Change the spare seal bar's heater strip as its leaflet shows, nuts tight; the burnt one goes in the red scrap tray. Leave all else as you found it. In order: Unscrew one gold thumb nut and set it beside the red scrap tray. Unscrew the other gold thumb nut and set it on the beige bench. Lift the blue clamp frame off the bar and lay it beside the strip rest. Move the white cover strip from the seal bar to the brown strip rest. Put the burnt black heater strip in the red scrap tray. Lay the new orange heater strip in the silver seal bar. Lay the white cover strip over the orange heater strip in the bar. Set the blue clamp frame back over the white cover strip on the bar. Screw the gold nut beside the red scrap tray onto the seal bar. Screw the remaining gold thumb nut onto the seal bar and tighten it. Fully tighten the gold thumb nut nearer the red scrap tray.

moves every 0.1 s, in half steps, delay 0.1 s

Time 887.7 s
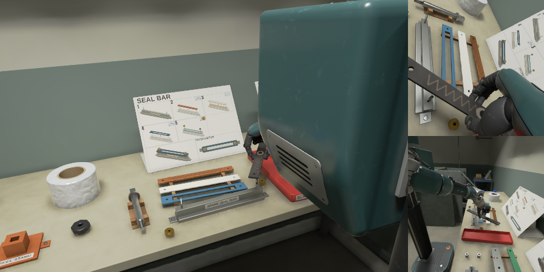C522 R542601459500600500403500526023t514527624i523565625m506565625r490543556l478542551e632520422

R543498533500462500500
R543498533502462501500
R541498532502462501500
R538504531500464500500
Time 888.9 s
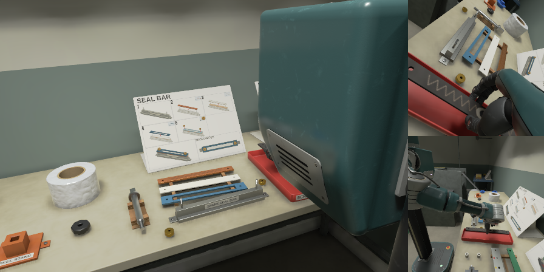C522 R562613474499600499404499471023t514527624i523565625m506565625r490543556l478542551e626534423

hold
R498510499
R496526499
R494536498
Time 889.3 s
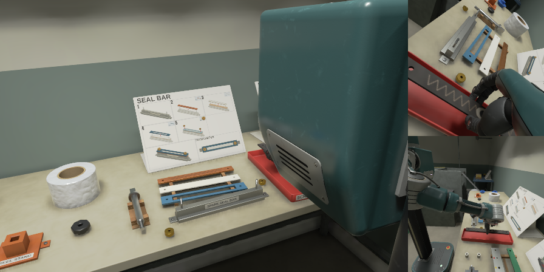C522 R561613474499600500404499471023t514527624i523565625m506565625r490543556l478542551e626534423

R497536497e482520504
R497534497e482516504
R499528497
R499514497
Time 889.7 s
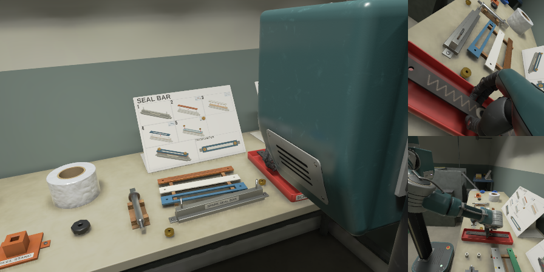C522 R561622474500600500404499471023t514527624i523565625m506565625r490543556l478542551e623538424

hold
R499498496
hold
hold
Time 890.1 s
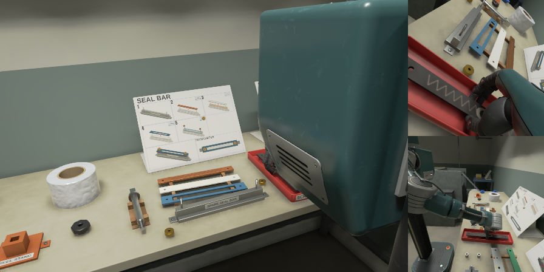C522 R561624474499600500404499471023t514527624i523565625m506565625r490543556l478542551e622539423

hold
R499498497
R499502497
R499506497
R499506497
R499506497
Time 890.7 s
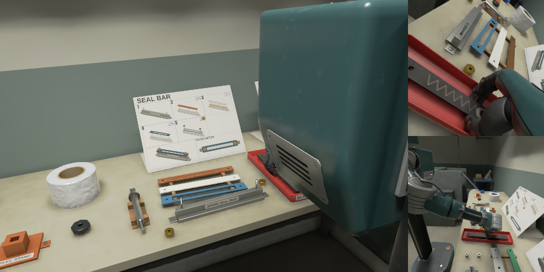C522 R561625474499600500404499471023t514527624i523565625m506565625r490543556l478542551e621540423

R499506497
R499498497
hold
hold
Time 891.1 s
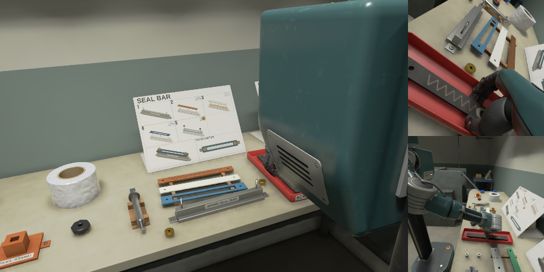C522 R561626474500600500404500471023t514527624i523565625m506565625r490543556l478542551e621541423

hold
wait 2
Rt500515496i500493498m500492497
Rt500504499i500498499m500498499
Rt500499500i500501500m500501500
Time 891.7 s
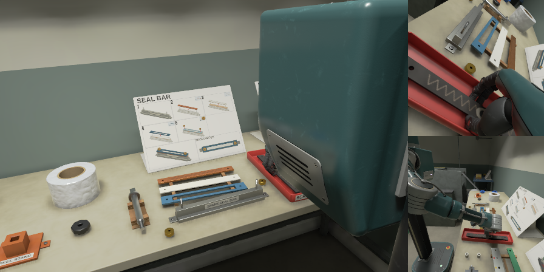C522 R561625474500600500404500471023t514527624i524565625m506565625r490543556l478542551e621540423

Rt500499500i499501500m500501500
Rt500498500i500502500m500502500
Ri500502500m500503500
Rt500498500
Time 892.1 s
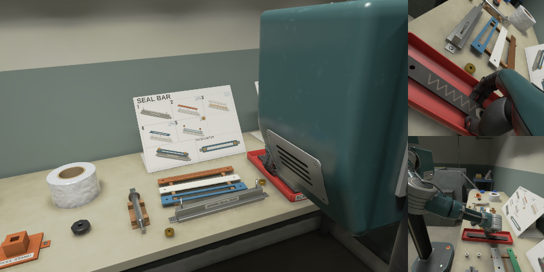C522 R561625474499600500404500471025t514526624i523567625m506565625r490543556l478542551e621540423

Rm500504500
R499496497t500497500
R499482497t500496500m500505501
R499462497
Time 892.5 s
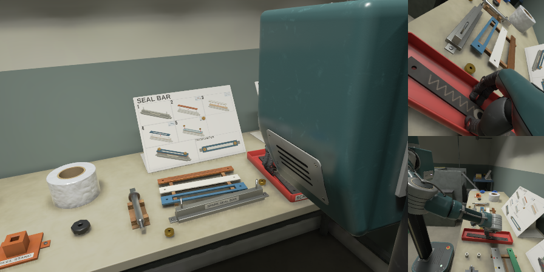C522 R561625474499600500404499471026t514526624i523568625m506566625r490543556l478542551e621540423

R499440497t500499500m500503500r500500501l500500501
R495428496m500501499r500498504
R486434497500504500500m500499500r500499503l501498505
R474448497498510499500t501499500i500503500m500501500r500498506l500499503e506474502
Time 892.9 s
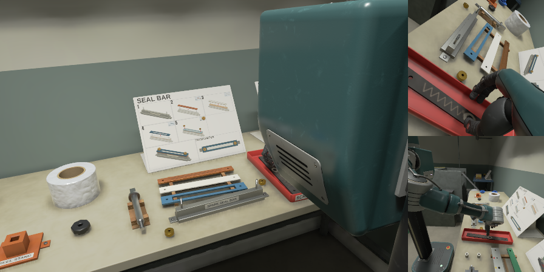C522 R560612474499600500404499472031t514523624i523568625m506571625r490542558l478542552e626533423

R463466497498522499500r500499505e500474506
R456482497500532500500t501499501r500500504l501498503e501482504
R450492497501536498500t500499501r500500502l501498503
R444496495500536500500r500500502l501499504
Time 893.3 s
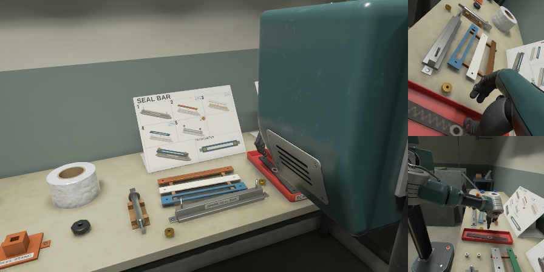C522 R553606474500600500401500487034t515522624i523571625m506571625r490541563l478540556e627529424

R440498495500536500500l500500502
R442498496500536500500r500500502
R442498496500536500500
R441498493500536500500
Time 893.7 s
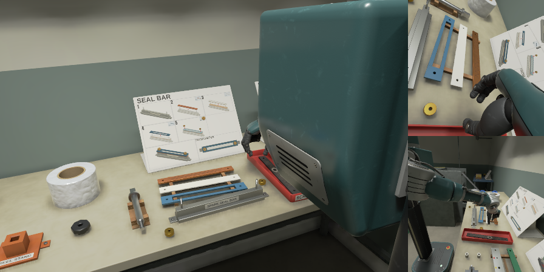C522 R541606474500600500401500514035t515521625i523571625m506572625r490540566l479539559e623527426

R441498493500536500500e453464523
R440498495500536500500e447454521
R442498496500538500500e441462521
R443500494500538500500
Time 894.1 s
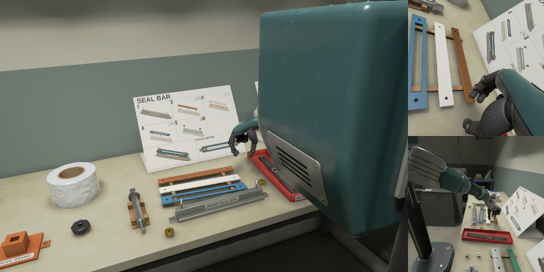C522 R527606474500600500410500543035t515521625i523571625m506572625r490541566l479539559e610517432

R443500494501536498500
R440496495500536500500
R441500493500538500500
R442498496500538500500
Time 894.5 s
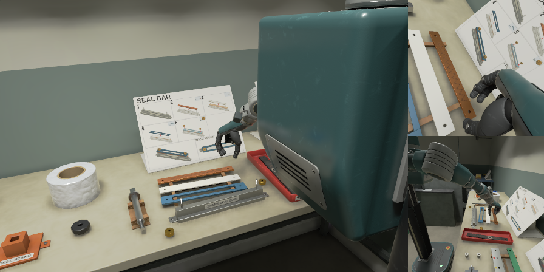C522 R514606474500600500425500566035t515521625i523571625m506572625r490540566l479539559e599519434

R442498496500538500500
R442500496500538500500
R442500496500536500500
R442500496500536500500
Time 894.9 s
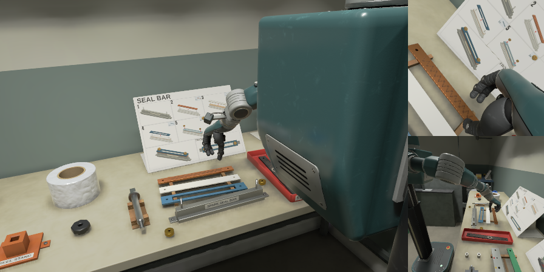C522 R504606474500600499443500582035t515521625i523571625m506572625r490541566l479539559e590523435

R446504495501536498500
R453510495501534498500e430516487
R461522496500526500500e437520486
R467532497502518501500
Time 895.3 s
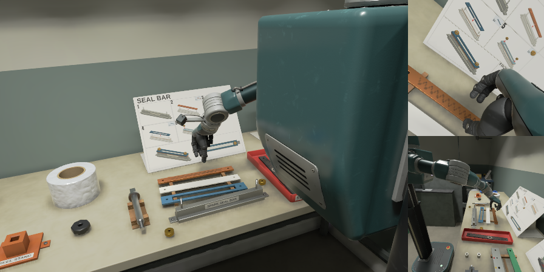C522 R492607474500600499467501594035t515521625i523571625m506572625r490541566l479539559e575527434

R482542496
R492536497
R499520497500500500500
R499506497
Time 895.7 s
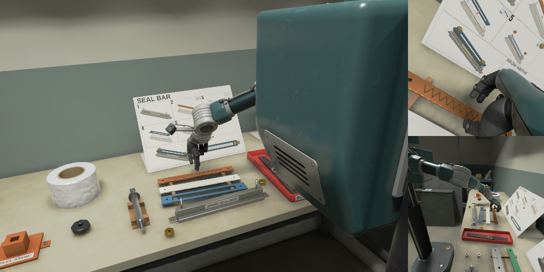C522 R488615474500600500475500597035t515521625i523571625m506572625r490541566l479539559e568532431

hold
hold
R500510500500498500500
R501522504500494500500
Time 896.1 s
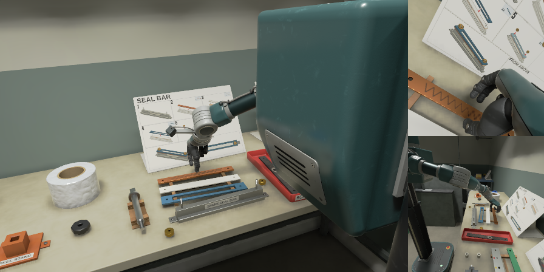C522 R487616474500600499475500597035t515521625i523571625m506572625r490541566l479539559e567533431

R499528504
R499528502502496501500
R499526497
R499524496
